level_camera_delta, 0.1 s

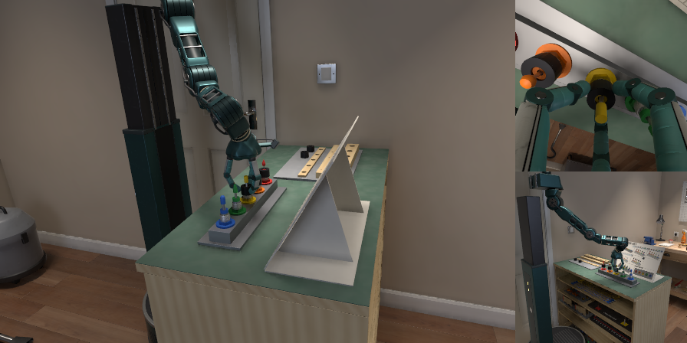R -57 384 966, 0 100 0, -40 0 -92, 32, tips 0 -24 153, 22 12 152, -21 12 152. Base. Camera 1332, -2 33 94, 100 7 0

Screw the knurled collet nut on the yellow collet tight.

R500501500500514500493t500506497i494497498m507497497 B500500500
